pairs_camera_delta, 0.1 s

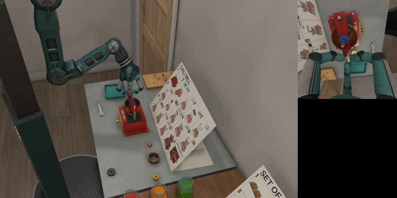R -89 -33 1316, -2 74 67, -91 -29 29, 14, tips 0 -16 136, 13 7 136, -13 7 136. Base. Camera 1025, 3 -74 -67

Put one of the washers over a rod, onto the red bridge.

position x=-1 y=+1 z=+1 grip=-14 thumb thumb_x=+0 thumb_y=+3 thumb_z=-2 index index_x=-4 index_y=-3 index_z=-3 middle middle_x=+4 middle_y=-3 middle_z=-3 | base forward=+0 left=+0 turn_left=+0.0
